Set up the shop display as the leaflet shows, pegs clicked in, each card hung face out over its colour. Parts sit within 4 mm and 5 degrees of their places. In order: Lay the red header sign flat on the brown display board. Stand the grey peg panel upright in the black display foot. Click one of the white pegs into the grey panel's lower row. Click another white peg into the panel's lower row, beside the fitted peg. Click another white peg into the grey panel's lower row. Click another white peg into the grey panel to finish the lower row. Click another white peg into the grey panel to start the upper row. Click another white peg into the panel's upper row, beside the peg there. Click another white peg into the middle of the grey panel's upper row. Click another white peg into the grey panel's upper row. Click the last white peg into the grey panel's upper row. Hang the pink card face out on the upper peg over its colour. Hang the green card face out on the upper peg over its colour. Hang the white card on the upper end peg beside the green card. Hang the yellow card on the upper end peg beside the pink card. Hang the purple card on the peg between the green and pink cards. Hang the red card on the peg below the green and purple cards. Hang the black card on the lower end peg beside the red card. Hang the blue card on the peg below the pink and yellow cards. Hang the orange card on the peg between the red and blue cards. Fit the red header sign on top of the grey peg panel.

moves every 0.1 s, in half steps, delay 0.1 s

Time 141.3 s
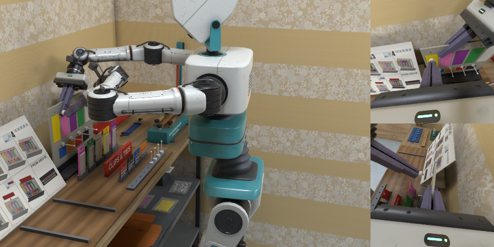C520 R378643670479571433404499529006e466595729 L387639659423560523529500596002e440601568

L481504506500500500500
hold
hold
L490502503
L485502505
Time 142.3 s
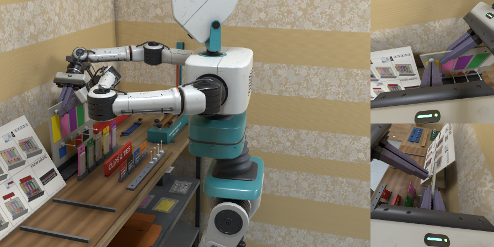C520 R378643670479571433404500529006e466595729 L382639661423559523529500596002e439601570

hold
R505526494500496500500 L494504500500498500500
R508526491500494500500 L490500501
R513528488499490498500 L484498501501500502500
R519528481499486498500 L475496501501500504500
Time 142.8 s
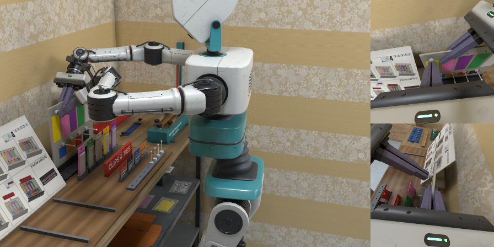C520 R378643670479571433404499529006e466595729 L381639661423560523529500596002e439601571

R523528480 L473494502
R523528480499484498500 L473490502501498504500
L475492501
R519526481499486496500 L478494503
R512516490499494498500 L490498501501498504500
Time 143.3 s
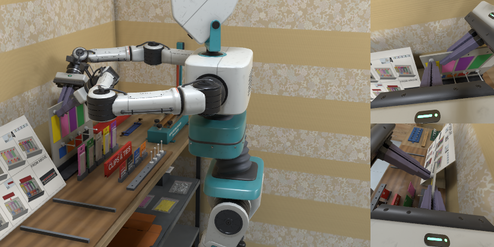C520 R378644670479571432404499529006e466595729 L380639661423560523529500596002e439601571

R503504497499500498500 L502502499500500500500
R500502500499500498500 L502502499
hold
hold
R500502500500500500510 L502504499499500498510
R500502500500500500507 L502504499499500498507
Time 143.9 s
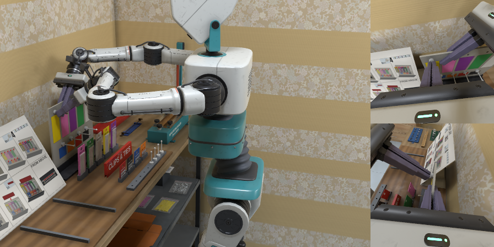C520 R378643670479571432404500529006e466595730 L380639661423559523529500596002e439602570

hold
hold
hold
hold
hold
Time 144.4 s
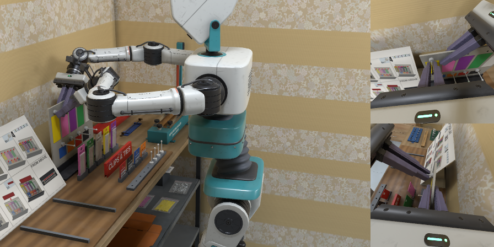C520 R378644670479571432404500529013e466595730 L380640661423560523529500596009e439602570

hold
L504496499
L519484494
R501498504e498500501 L539472490e503480489
R506494519502500499500e504494513 L559464486501498497500e505472490
R512490538506500498500 L571466485501494491500
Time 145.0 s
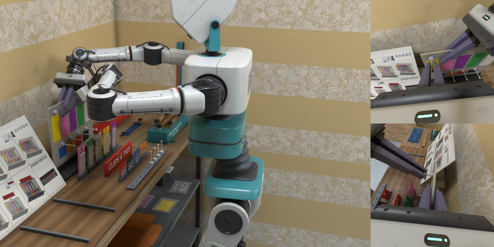C520 R378644671479571432404500529013e466595730 L385637660423560523529500596009e439600569

R517486554508500498500 L576498495505488475500
R519486561508500498500 L574536509507482460500
R518488564508500498500 L570558516507480454500
R518486564508500498500 L566562517509478453500e492520536
R519486563507500496500 L566562517509478453500
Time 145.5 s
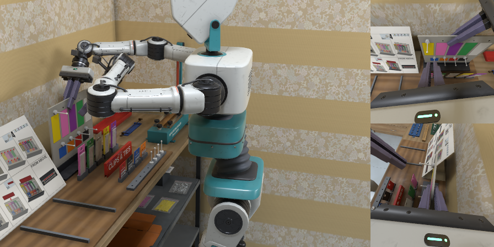C520 R382640685480575437404500529013e470591738 L404639660439577518516489598009e439599573

R521486561507500496500 L566558517509478453500
R515488550508500498500 L567560519508478451500
R511492536506500498500 L567558519509478453500
R506496519 L567556519509480453500
L567556521509480453500
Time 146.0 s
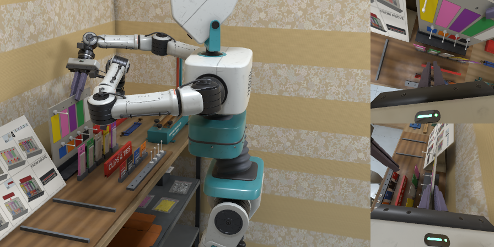C520 R387637699482579442404500530013e474588744 L422656665474595516488480597009e438608581

L567554521509478453500
L567554521509478453500e510548499
L568552523511478455500
L567552521511478455500
L565550522509480453500
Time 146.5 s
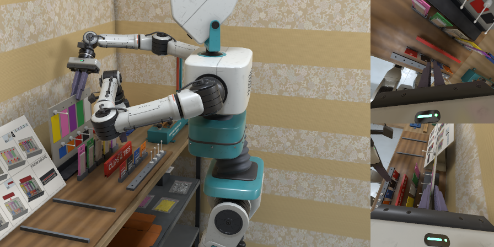C520 R387637700482580442404500530013e474588744 L441670671513596523460484590009e440622582

L566550524509480453500
L565552526508480458500
L563554527508482464500
L553558528506490477500
L542558527503496491500
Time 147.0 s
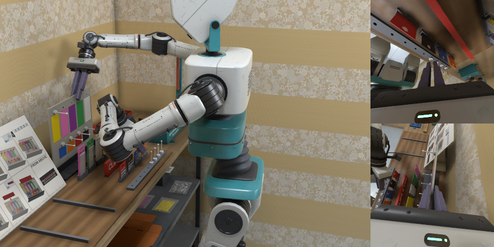C520 R387637700482580442404500530013e474588744 L459685677545582535440498580009e448639581

L530550522
L519538515
L511520507
L503506501
hold
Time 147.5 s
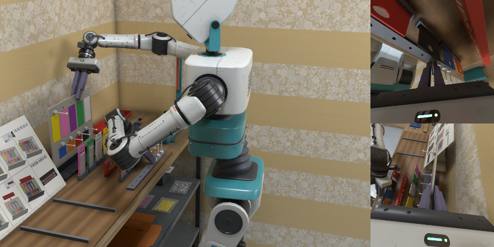C520 R387637700482580442404500530013e474588744 L466696682548580538438500579009e452645584

hold
R500500500500500500487 L500506500498500501491
hold
hold
hold
L501506502500500500500
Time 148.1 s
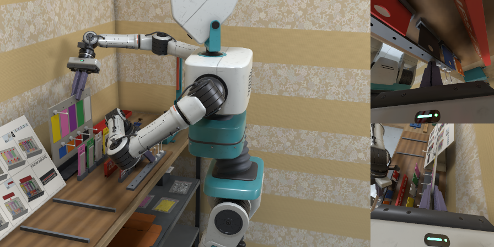C520 R387637700482580442404500529005e474588744 L466695682547580537438500579002e452645584

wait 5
L501496502
L501476502
L498444501
L496416499501502502500e475460499
R501502502 L482416495498506513500
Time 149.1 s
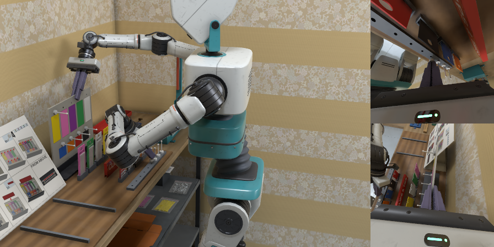C520 R387637700482580442404500529006e474588744 L466690682547580537438500579002e450643584

R499508503 L462428491494512527500
R499512503 L446444487493518538500
R501518502502500499500 L438458488492522542500
R501522502 L435468487491522545500
R499524503 L433468487491520545500
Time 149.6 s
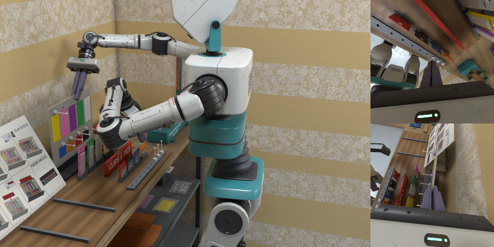C520 R387637700482580442404500529006e474588744 L456672680528592528450489586002e442627588

L431466488491520545500
R499526503 L432466490491522545500
L432464490491522547500
L431462488491520547500
L431462488491520545500
